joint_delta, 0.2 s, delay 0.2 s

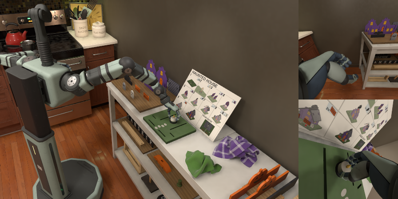R joints 130 43 -6 79 43 0 9, 440 -634 45, -12 -9 -99, 29 -96 5, 31, tips 12 22 105, 20 66 107, 2 66 106, -10 70 102. L joints 105 103 65 116 34 -19 -55, 404 330 80, 0 -70 -72, -100 0 0, 33, tips 13 -16 104, 18 -62 105, 3 -63 105, -10 -63 102. Torso joints 726. Base. Camera -637 -1173 943, 70 47 -54, 57 -82 3

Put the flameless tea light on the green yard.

R554548483544460555510485t501509498i499496500m500496500r500500500 L500499500499500500500501t500500500m500501500r500500500 B500500500
